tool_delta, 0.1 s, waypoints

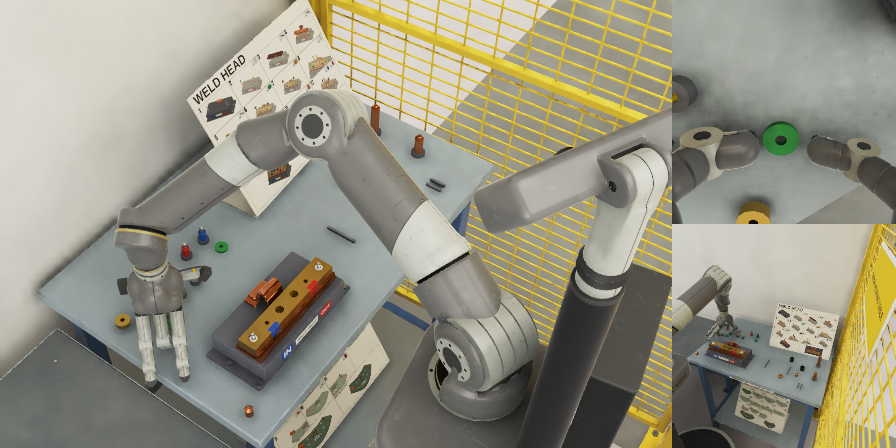R -321 1436 995, 0 100 0, 17 0 -99, 33, tips 0 -29 158, 30 125 157, 0 26 160, -30 125 157. Camera 1446, 0 75 66, 100 0 0

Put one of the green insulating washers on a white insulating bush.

R500500506500500500501t500500500i500501500m500500500r500498501
